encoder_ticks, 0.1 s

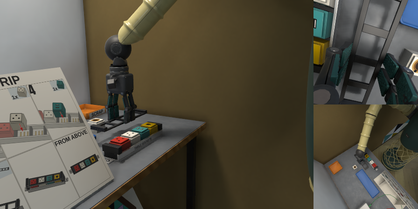R joints 122 -1 31 88 -37 -44 119, 788 47 848, 0 0 -100, 95 30 0, 57. Torso joints 603. Camera 5 579 1114, 73 -65 -24, -67 -74 -2
3441,2039,2396,3053,1621,1544,3407,57,603

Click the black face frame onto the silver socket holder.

3487,2033,2401,3115,1633,1559,3432,48,603
